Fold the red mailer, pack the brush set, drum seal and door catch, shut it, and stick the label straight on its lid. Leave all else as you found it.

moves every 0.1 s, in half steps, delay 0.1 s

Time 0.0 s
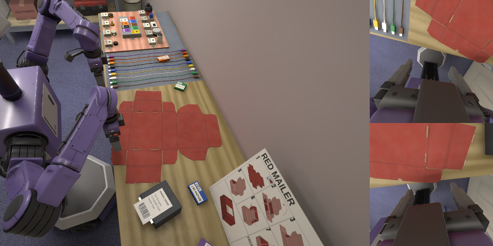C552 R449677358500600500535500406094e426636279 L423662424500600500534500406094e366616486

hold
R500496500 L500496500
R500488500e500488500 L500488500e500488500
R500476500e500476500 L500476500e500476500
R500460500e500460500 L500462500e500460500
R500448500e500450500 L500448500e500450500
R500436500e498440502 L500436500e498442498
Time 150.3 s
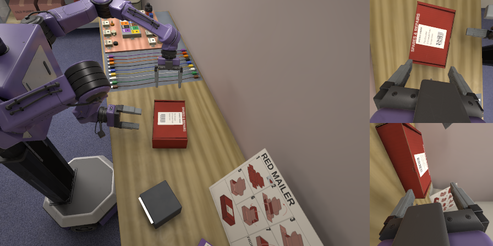C552 R470679386598517504517402501094e446598351 L498668427502591458400501496094e423609489

done
